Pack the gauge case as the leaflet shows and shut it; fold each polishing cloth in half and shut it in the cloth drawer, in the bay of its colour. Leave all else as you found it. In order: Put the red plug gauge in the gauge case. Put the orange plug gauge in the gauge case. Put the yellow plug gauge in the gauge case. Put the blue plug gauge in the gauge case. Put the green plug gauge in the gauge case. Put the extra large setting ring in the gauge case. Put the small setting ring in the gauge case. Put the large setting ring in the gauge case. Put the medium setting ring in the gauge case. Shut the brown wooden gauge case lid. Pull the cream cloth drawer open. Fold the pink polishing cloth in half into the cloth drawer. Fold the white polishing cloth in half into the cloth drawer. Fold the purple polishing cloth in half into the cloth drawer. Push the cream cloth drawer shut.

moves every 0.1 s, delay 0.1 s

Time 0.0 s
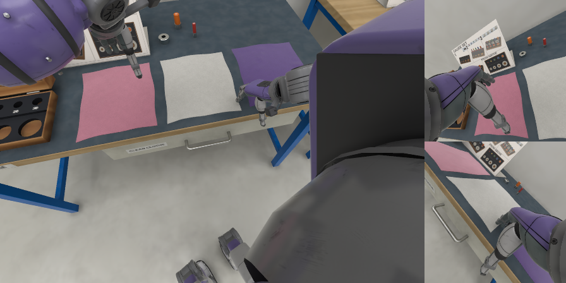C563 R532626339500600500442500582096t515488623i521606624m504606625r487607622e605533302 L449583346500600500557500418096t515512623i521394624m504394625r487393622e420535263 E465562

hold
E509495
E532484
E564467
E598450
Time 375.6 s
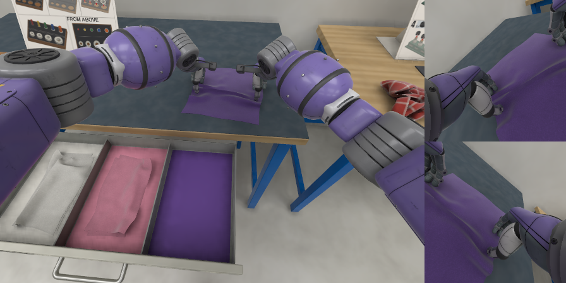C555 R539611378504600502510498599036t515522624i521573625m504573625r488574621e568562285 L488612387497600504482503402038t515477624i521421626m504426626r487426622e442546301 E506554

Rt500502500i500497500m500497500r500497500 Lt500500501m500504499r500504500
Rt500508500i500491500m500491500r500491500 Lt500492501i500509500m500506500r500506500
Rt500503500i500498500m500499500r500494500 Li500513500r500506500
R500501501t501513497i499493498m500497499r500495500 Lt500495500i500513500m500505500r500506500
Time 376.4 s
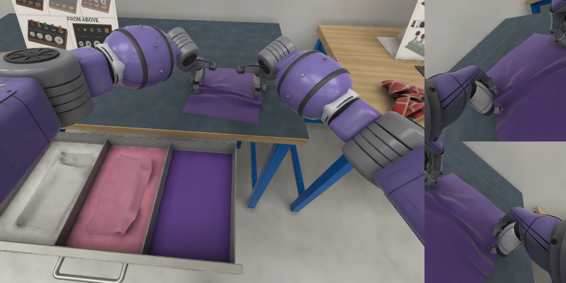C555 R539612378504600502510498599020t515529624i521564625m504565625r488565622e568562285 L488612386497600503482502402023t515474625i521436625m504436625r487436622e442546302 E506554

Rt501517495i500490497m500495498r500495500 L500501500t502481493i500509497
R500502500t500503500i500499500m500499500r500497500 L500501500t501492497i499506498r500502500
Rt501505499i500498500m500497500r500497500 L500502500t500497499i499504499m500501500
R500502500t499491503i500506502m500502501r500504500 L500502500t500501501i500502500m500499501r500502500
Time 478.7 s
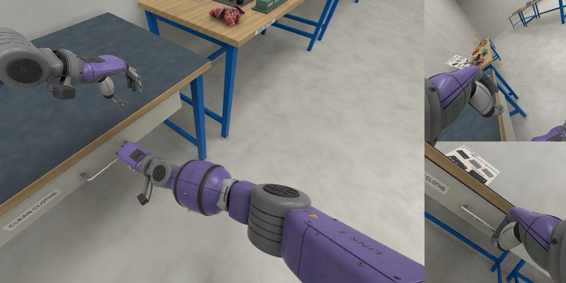C555 R430641326453582533433443547000t514543623i517551625m504545623r488550621e529585267 L447585343512598518445521419032t515477624i521429625m504429625r487429622e382535257 E506554

R501500500
hold
hold
hold
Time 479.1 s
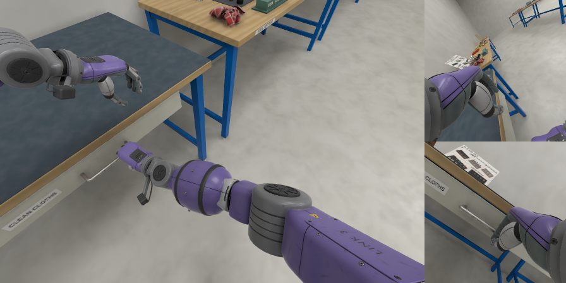C555 R430641326453582533433443547000t514543623i517551625m504546623r488551621e529585267 L447585342512598517445521419032t515477624i521429625m504429625r487429622e382535257 E506554

hold
hold
R502500498
R505500496
R510500493500501499500
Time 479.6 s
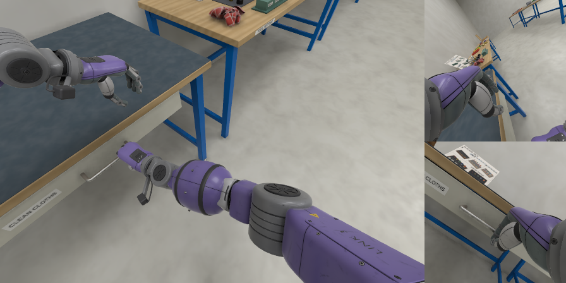C555 R430641325453582533433443547000t514543623i517551625m504547624r488551621e530585268 L447585342512598517445521419032t515477624i521429625m504429625r487429622e382535257 E506554

R514499490
R516499486500500500500e526505501
R516498486e525507497
R510498491e516504498
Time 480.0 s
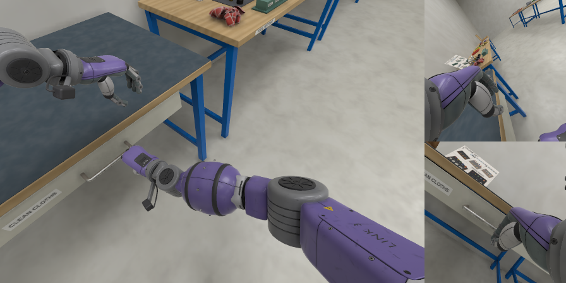C555 R436640321454582533433443547000t514543623i517552625m504547624r488551621e539585270 L447585342512598517445521419032t515477624i521429625m504429625r487429622e382535257 E506554

hold
R500501499
hold
R501500500t504521491r500500501 Lt500504500i500497500m500496500r500496500
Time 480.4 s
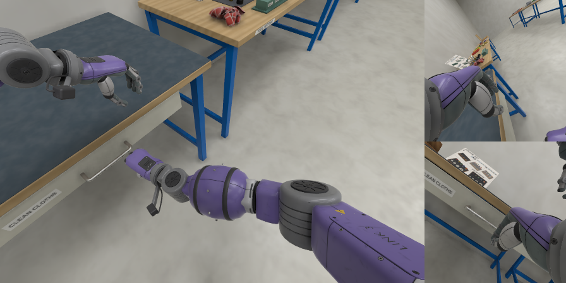C555 R438640319453582533433443547000t514543623i517552625m504547624r488551621e543586270 L447585342512598517445521419032t515477624i521429625m504429625r487429622e382535257 E506554

R504498500t502506497i503496498m500508501r499511503 L500499499t500509500i500491500m500491500r500490500
R508496500500501499500t501478503i503518502m499525504r499526503 L500498499t500514500i500486500m500486500r500487500
R516492500499503499500t502463503i502540500m499543502r500536500 L500496497500499500500t500517500i500483500m500484500r500485500
R523487500498504498500t501459502i501535501m500533501 L501495496t500516500i500485500m500485500r500485500
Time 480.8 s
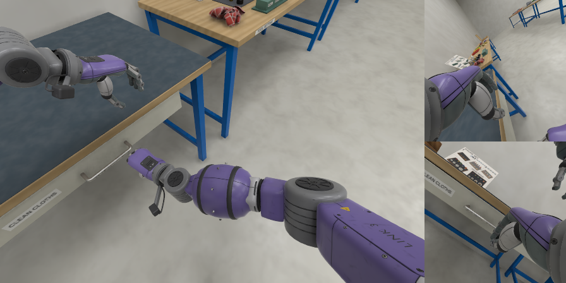C555 R441639319454582534433443548012t515535624i520560627m504563627r487569624e545585271 L447585342512598518445521419054t515488624i521418625m504418625r487418622e382535257 E506554

R531485500498505498500t500473499i501524498 L501494494501499499500
R533483499498505498500i501510498m501509498r500510498e533482513 L501494494501499499500
R534482499498505497500i501505499 L501494493501498500500
R534480499498505497500 L500493493
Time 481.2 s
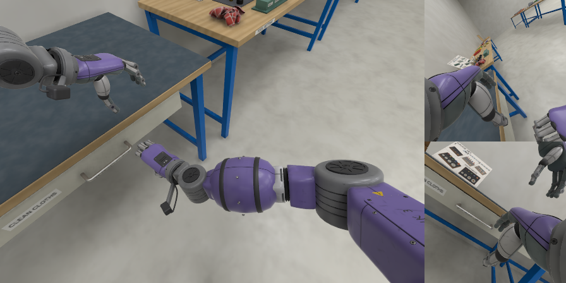C555 R454632319459585534435447555077t515500625i521593625m504592626r487592622e558579276 L448582340512597519447523418080t515501624i521406625m504406625r487406622e381534255 E506554

R534481500497505498500r500501500 L500493493500499499500
R534481501497505498500e530480505 L501493494500499499500
R530484501498505498500e525481504 L501494495501499499500
R527486500499504498500 L500495495
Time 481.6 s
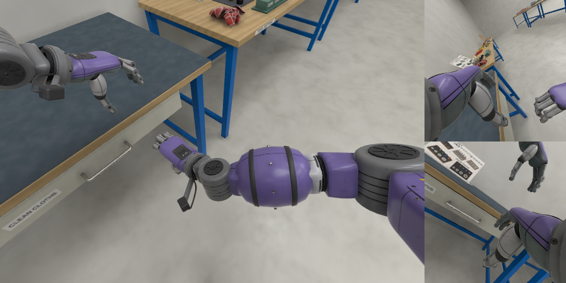C555 R469623319465587534438451561080t515499625i521594625m504594625r487595621e571571279 L448579337512597520449523418080t515501624i521406625m504406625r487405622e380533252 E506554

R518490500499503498500 L500496496500499500500
R511493500
R504498500 L500499500
hold
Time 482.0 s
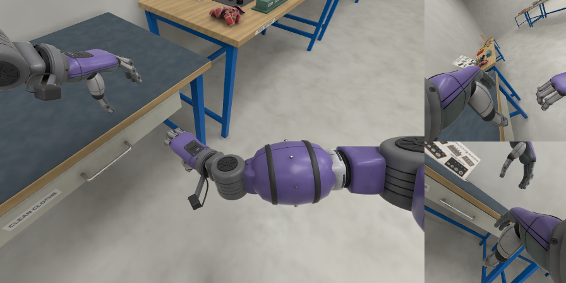C555 R477620318468588535440453564080t515499625i521594625m504594625r487595622e578566279 L448578336513597520450524417080t515501624i521406625m504406625r487405622e379532251 E506554

R500500501
hold
hold
hold
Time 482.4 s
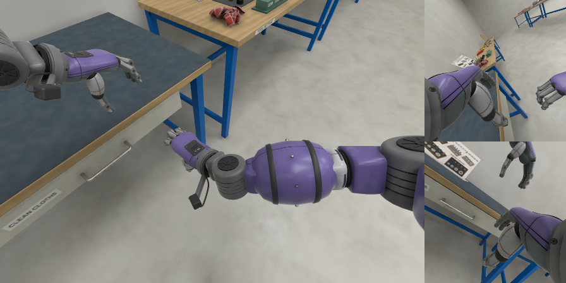C555 R477620319468588535439453564080t515499625i521594625m504594625r487595622e579566279 L448578336513597520450524417080t515501624i521406625m504406625r487405622e379532251 E506554

hold
hold
hold
hold
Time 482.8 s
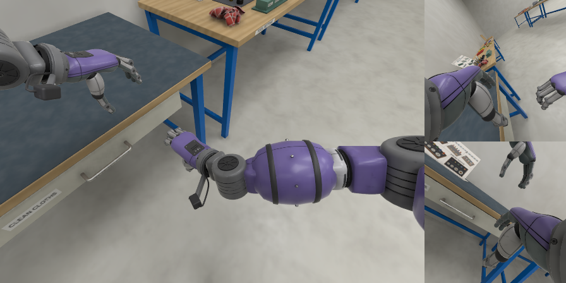C555 R477620319468588535439453564080t515499625i521594625m504594625r487595622e579566279 L448578336513597520450524417080t515501624i521406625m504406625r487405622e379532251 E506554

done
